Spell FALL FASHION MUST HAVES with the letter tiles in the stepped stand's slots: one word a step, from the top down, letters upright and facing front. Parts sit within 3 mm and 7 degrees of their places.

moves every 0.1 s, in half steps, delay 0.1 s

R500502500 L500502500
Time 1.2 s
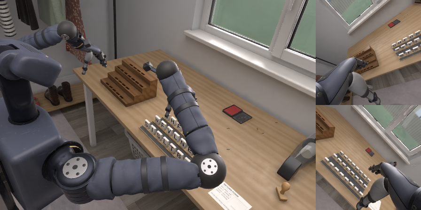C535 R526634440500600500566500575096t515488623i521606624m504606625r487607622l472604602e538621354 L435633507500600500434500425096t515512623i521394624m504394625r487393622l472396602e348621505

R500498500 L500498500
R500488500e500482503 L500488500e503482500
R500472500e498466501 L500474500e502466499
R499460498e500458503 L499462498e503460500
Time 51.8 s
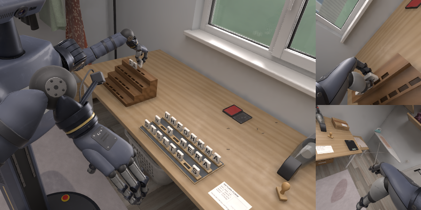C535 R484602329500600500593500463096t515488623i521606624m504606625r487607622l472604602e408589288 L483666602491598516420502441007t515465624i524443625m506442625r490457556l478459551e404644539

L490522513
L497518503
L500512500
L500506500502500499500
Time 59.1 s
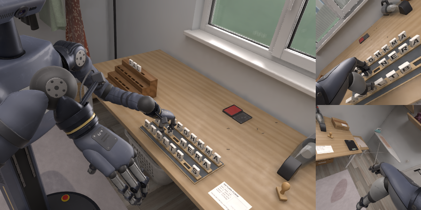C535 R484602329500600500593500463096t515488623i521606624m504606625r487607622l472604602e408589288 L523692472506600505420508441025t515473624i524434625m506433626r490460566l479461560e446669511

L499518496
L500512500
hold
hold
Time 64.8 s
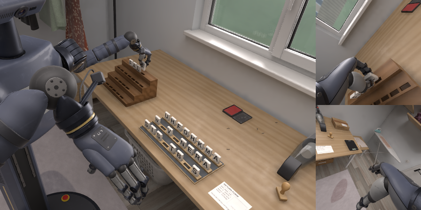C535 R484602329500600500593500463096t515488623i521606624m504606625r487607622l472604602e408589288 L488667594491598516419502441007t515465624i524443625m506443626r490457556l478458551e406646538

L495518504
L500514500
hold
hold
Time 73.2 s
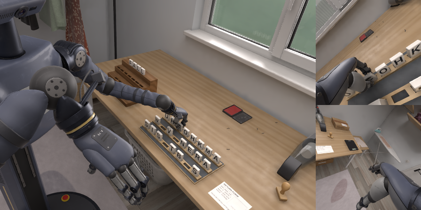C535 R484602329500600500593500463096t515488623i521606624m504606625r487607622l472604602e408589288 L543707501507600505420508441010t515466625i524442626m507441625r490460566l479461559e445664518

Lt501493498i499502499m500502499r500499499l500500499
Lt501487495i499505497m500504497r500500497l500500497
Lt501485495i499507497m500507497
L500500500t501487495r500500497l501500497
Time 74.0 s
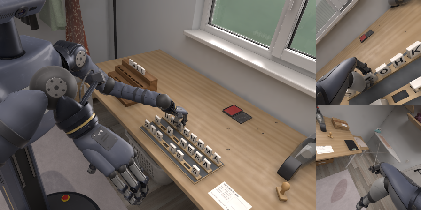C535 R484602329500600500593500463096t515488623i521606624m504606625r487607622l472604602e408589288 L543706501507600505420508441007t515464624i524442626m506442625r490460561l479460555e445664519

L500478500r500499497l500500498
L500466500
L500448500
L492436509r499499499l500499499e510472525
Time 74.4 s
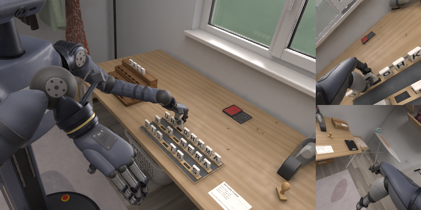C535 R484602329500600500593500463096t515488623i521606624m504606625r487607622l472604602e408589288 L543699501507600505420508441007t515465624i524443626m506442625r490459558l479460553e446663520

L479432525
L462442546
L446458567t502486495r500499499l500499499
L434472581
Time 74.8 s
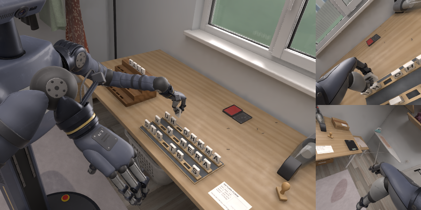C535 R484602329500600500593500463096t515488623i521606624m504606625r487607622l472604602e408589288 L537685508507600505420509441007t515465624i524443626m506442625r490459557l478459552e444657527

L432478585
L432480585501500502500
L431482583503500503500
L429482585
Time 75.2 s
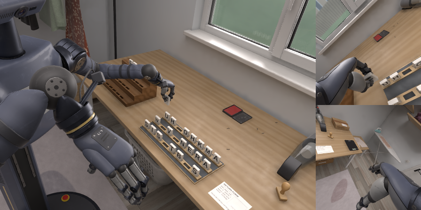C535 R484602329500600500593500463096t515488623i521606624m504606625r487607622l472604602e408589288 L522680527507600505420508441007t515465624i524443626m506442625r490458556l478458551e426653535

L431482586503500503500
L432484585504500505500
L432488585504498505500e437482502
L432492588505498506500
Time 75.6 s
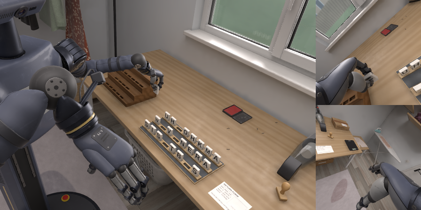C535 R484602329500600500593500463096t515488623i521606624m504606625r487607622l472604602e408589288 L507676546504600507420507441007t515465624i524443626m506442625r490458556l478458551e409652535

L432494588505500506500
L434496587504500505500
L434498587505500506500e463494489
L434500587505500506500e473504486
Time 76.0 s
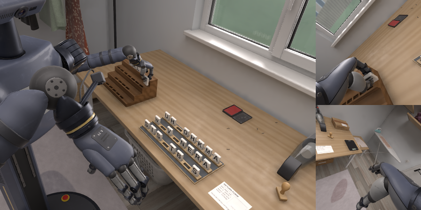C535 R484602329500600500593500463096t515488623i521606624m504606625r487607622l472604602e408589288 L493674565501600509420506441007t515465624i524443626m506442625r490458556l478458551e397648534

L435502588505498506500e477502488
L433502589505498506500e488508489
L432502588505500506500e489504493
L434504587504500505500
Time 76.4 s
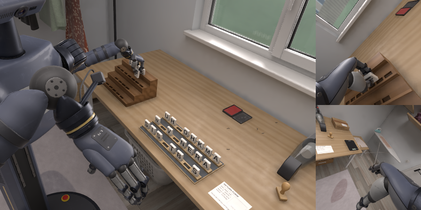C535 R484602329500600500593500463096t515488623i521606624m504606625r487607622l472604602e408589288 L478674584496599513420504441007t515465624i524443626m506442625r490458556l478458551e392650531

L433502589504500505500e497490505
L433502589504500505500e507496505
L434502587504500505500e506490511
L434502587e504478517
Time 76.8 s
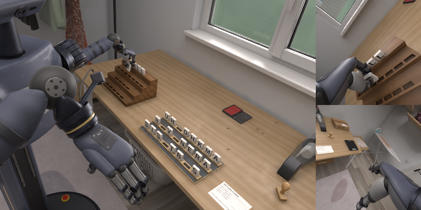C535 R484602329500600500593500463096t515488623i521606624m504606625r487607622l472604602e408589288 L464674604493599515419503441007t515465624i524443626m506442625r490458556l478458551e391649531

L433500589504498502500e508472522
L438504583e522484521
L448508570i498508497r500499499e528490519
L462516551501500502500
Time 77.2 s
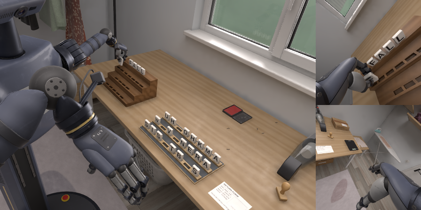C535 R484602329500600500593500463096t515488623i521606624m504606625r487607622l472604602e408589288 L450674622492598516420503441007t515465624i524443626m506442625r490458556l478458551e394645535

L477520532
L488520514
L495518504
L500514500
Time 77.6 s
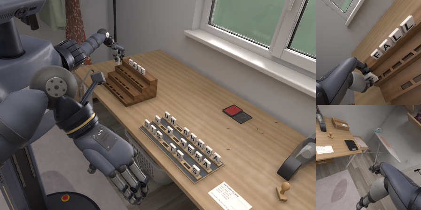C535 R484602329500600500593500463096t515488623i521606624m504606625r487607622l472604602e408589288 L445678628491598516419503441007t515465624i524443625m506443625r490457556l478458551e397644537

hold
hold
hold
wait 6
L503514503502502496500
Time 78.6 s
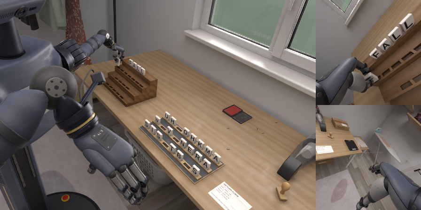C535 R484602329500600500593500463096t515488623i521606624m504606625r487607622l472604602e408589288 L445679628491598517420503441007t515465624i524443625m506443625r490457556l478458551e397644537

L505524506504504492500
L504526505
L505518503
L504514502
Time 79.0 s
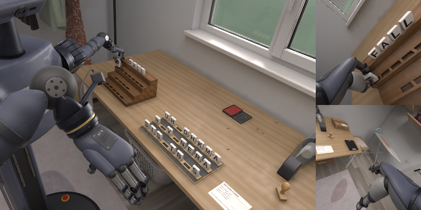C535 R484602329500600500593500463096t515488623i521606624m504606625r487607622l472604602e408589288 L446683629495598518419506442007t515465624i524443625m506443625r490457556l478458551e398646536

L501510502
L500510500
L502510499
L500510500496500498500
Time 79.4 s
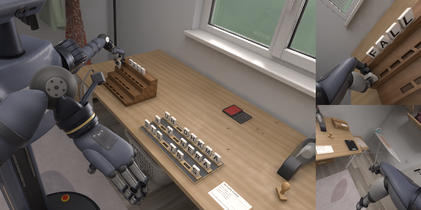C535 R484602329500600500593500463096t515488623i521606624m504606625r487607622l472604602e408589288 L447685629495598518419506442007t515465624i524443625m506443625r490457556l478458551e399647536

L497510503492500493500
L493512508487500490500
L492514509482500487500
L495514507483500488500
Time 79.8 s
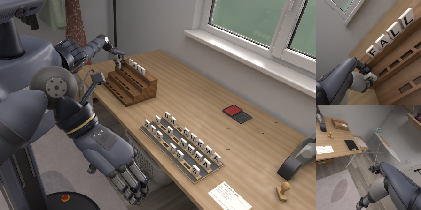C535 R484602329500600500593500463096t515488623i521606624m504606625r487607622l472604602e408589288 L446687630499599513419506442007t515465624i524443625m506443625r490457556l478458551e401646537

L497512505488500492500
L498508504
L498506501499500498500
hold
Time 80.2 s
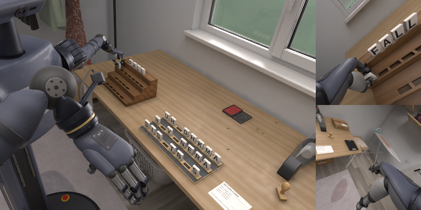C535 R484602329500600500593500463096t515488623i521606624m504606625r487607622l472604602e408589288 L446689630506600503419506441007t515465624i524443625m506443625r490457556l478458551e405642540

hold
Lt501489497i499506498m500505498
Lt500496499i500502499m500502499
Lt500501500i500499500m500499500
Lt500502500i500498500m500498500
Lt500503500i500497500m500497500
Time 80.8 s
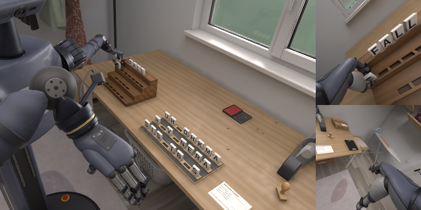C535 R484602329500600500593500463096t515488623i521606624m504606625r487607622l472604602e408589288 L446689630506600503419507441009t515466624i524442625m506442625r490457556l478458551e405642540

Lt500504500i500496500m500496500
Lt500503500i500496500m500496500r500500501
Lt500501500m500496500r500501501l500501501
L501498502t500502500i500497500m500494501r500501502l500501502
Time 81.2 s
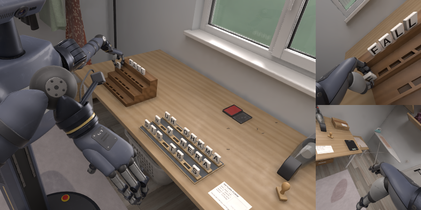C535 R484602329500600500593500463096t515488623i521606624m504606625r487607622l472604602e408589288 L446689631506600503419507441017t515470624i524438625m506439625r490457556l478458551e405642540

L501484502m500494501l501502503
L503468500i500498500m500494501r500501506l501502505
L505450493m500496501r500501504l500500504
L509440485m499500500l500500503
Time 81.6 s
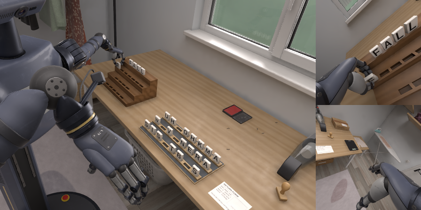C535 R484602329500600500593500463096t515488623i521606624m504606625r487607622l472604602e408589288 L446685631506600503419507441023t515472624i524435625m506433625r490459559l479460554e404641541

L523452461m500502500r500500502l500500502
L541472436t500501500i500499500m500501500
L555490418r500500502l500500502
L563498409i500499500r500500502
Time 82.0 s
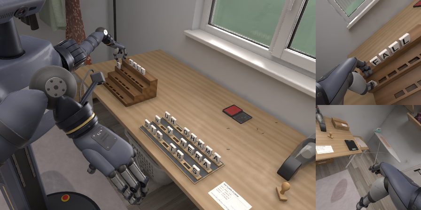C535 R484602329500600500593500463096t515488623i521606624m504606625r487607622l472604602e408589288 L451675623505600504419507441023t515472624i524434625m506434626r490459563l478460558e398644537

L563504406r500500502l501500501
L563504406
L563502406r500501501
L563502406
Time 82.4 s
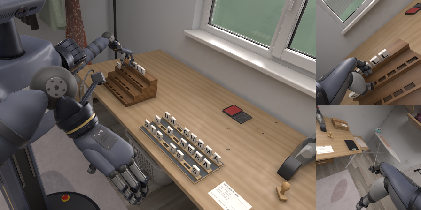C535 R484602329500600500593500463096t515488623i521606624m504606625r487607622l472604602e408589288 L464675602506600504419507441024t515473624i524433625m506433626r490459565l479460559e394653529

L564502408r500500501
L563502409
L563502409
L561504407
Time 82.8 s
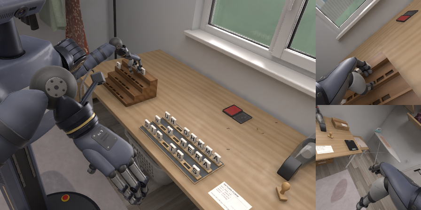C535 R484602329500600500593500463096t515488623i521606624m504606625r487607622l472604602e408589288 L478674582506600504419507441024t515473624i524433625m506433626r490460566l479460559e395659524

L563504406
L563504406
L566504409500500500500
L567506411
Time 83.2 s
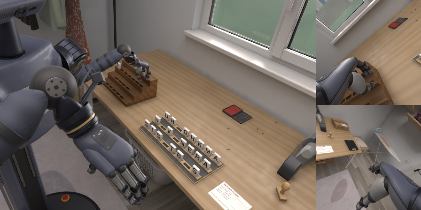C535 R484602329500600500593500463096t515488623i521606624m504606625r487607622l472604602e408589288 L491675562506600504419507441024t515473624i524433625m506433626r490460566l479460559e400663522

L567510411
L568512412
L568512412
L569514414500500497500
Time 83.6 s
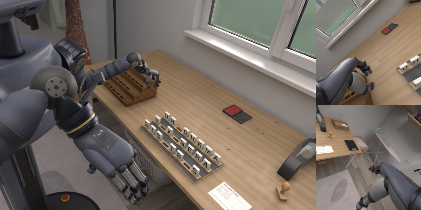C535 R484602329500600500593500463096t515488623i521606624m504606625r487607622l472604602e408589288 L506676542506600504420507441024t515473624i524433625m506433626r490460566l479460559e411667521

L569516414
L572516414500500500500
L572516414
L571516415
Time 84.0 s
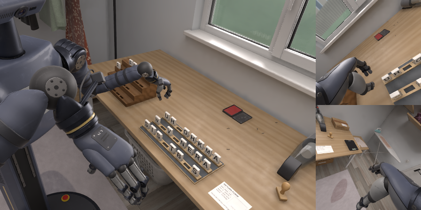C535 R484602329500600500593500463096t515488623i521606624m504606625r487607622l472604602e408589288 L521679523506600504420508441024t515473624i524433625m506433626r490460566l479460559e426669518

L571516415
L571516415
L571516413
L571514413
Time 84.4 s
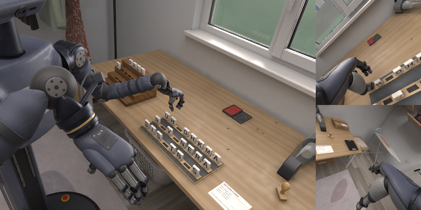C535 R484602329500600500593500463096t515488623i521606624m504606625r487607622l472604602e408589288 L536682505506600504420507441024t515473624i524433625m506433626r490460566l479460559e443671510

L569516414
L571516415500500497500
L571516415
L569516414e566480435
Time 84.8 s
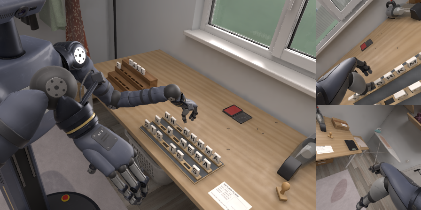C535 R484602329500600500593500463096t515488623i521606624m504606625r487607622l472604602e408589288 L551685486506600505420508441024t515473624i524433625m506433626r490460566l479460559e459671497

L571516413e564476433
L571516415
L571516415
L569516417
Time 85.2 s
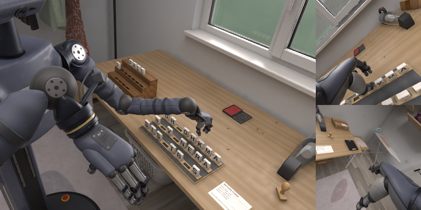C535 R484602329500600500593500463096t515488623i521606624m504606625r487607622l472604602e408589288 L567688467506600505420508441024t515473624i524433625m506433626r490460566l479460559e472666481

L561520426
L549524440
L531526462
L515528480
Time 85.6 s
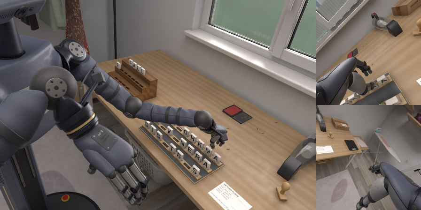C535 R484602329500600500593500463096t515488623i521606624m504606625r487607622l472604602e408589288 L580692451506600505420508441024t515473624i524433625m506433626r490460566l479460559e483657466

L505524493
L502518499500500500500
hold
hold
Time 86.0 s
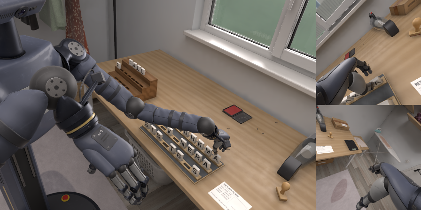C535 R484602329500600500593500463096t515488623i521606624m504606625r487607622l472604602e408589288 L582696448506600505420508441024t515473624i524433625m506433626r490460566l479460559e484655463

hold
L500504500
hold
L500504500
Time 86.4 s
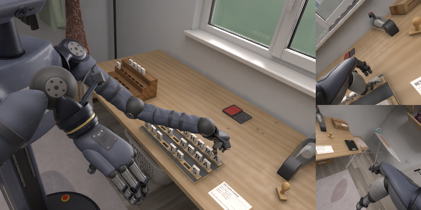C535 R484602329500600500593500463096t515488623i521606624m504606625r487607622l472604602e408589288 L582697448506600505420508441024t515473624i524433625m506433626r490460566l479460559e484655463

L500518500
L500534500
L499544498
L500544500t500497500i500503500m500503500
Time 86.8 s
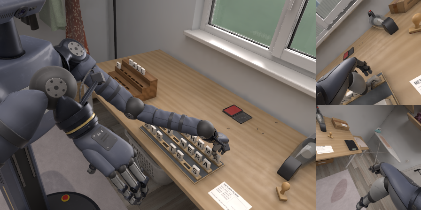C535 R484602329500600500593500463096t515488623i521606624m504606625r487607622l472604602e408589288 L582701448506600505420508441024t515473624i524433625m506433626r490460566l479460559e484656462

L500534500t501495499i500502500m500503499r500500499
L500522500t500498500i500502500m500502500r499500500
L500512500t500496499i499502499m500503499r500500499
Lt500501500i500501500m500501500r500500501
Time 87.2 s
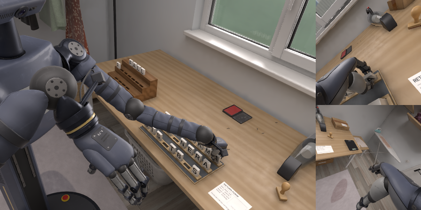C535 R484602329500600500593500463096t515488623i521606624m504606625r487607622l472604602e408589288 L582707448506600505420508441019t515469624i524436625m506436625r490460566l479460559e483656461

Lm500499500r500500501
Lt500499501i500502501m500503501r500500501
Lt500497500i500505500m500505500
Lt500496500i500505500r500500499
Lt500495500i500506500m500506500
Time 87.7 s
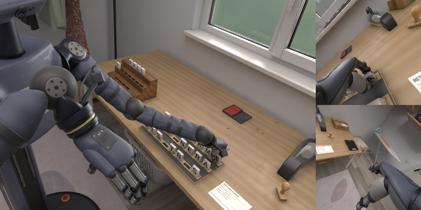C535 R484602329500600500593500463096t515488623i521606624m504606625r487607622l472604602e408589288 L582708448506600505420508441014t515468624i524439626m506439626r490460567l479460559e483656461

Li500505500m500505500
Lt500499500i500501500m500501500
Lt500494498i499503499m500502498r500500499
Lt501488496i499505498m500505497r500500497l500500497
